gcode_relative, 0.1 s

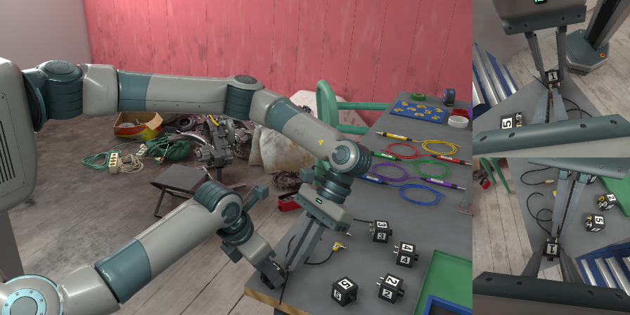R 583 347 26, 17 46 -87, 94 -34 0, 39. L 611 393 38, -18 -47 -86, -93 36 0, 9. Camera 974 -295 705, -53 70 -47, 80 60 1

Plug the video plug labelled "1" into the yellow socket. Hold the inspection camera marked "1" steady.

T1 G91 G1 X0.3 Y0.9 Z0.3 A0.0 B0.0 C0.0 S29.4
T2 G91 G1 X-0.9 Y-2.3 Z0.3 A0.0 B0.0 C0.0 S0.3
